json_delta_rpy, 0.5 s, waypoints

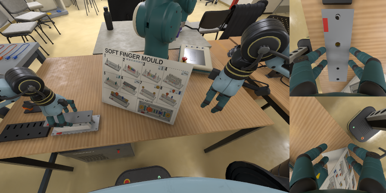R 327 -284 205, 0 0 -100, -72 69 0, 48, tips 19 -32 131, 19 32 131, -19 32 131, -19 -32 131. L 396 297 93, 0 0 -100, 100 -3 0, 54, tips 19 35 130, 19 -35 131, -19 -35 131, -19 35 131. Base. Camera 126 -10 540, 60 -8 -79, -13 -99 0

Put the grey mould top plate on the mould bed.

{"right": {"position": {"x": 0.1, "y": -0.1, "z": -0.1}, "rotation": {"roll": 0.0, "pitch": -0.1, "yaw": 0.0}, "thumb": {"thumb_x": 0.0, "thumb_y": 0.5, "thumb_z": -0.4}, "index": {"index_x": 0.0, "index_y": 0.3, "index_z": 0.0}, "middle": {"middle_x": 0.0, "middle_y": 0.3, "middle_z": 0.0}, "ring": {"ring_x": 0.0, "ring_y": -0.3, "ring_z": 0.0}}, "left": {"position": {"x": -0.2, "y": 0.3, "z": -3.9}, "grip": 0.35, "thumb": {"thumb_x": 0.0, "thumb_y": -4.3, "thumb_z": -0.5}, "index": {"index_x": 0.0, "index_y": 7.0, "index_z": -0.8}, "middle": {"middle_x": 0.0, "middle_y": 8.6, "middle_z": -0.8}, "ring": {"ring_x": 0.0, "ring_y": -7.1, "ring_z": -0.7}}, "base": {"forward": 0.0, "left": -0.1, "turn_left": 0.0}}
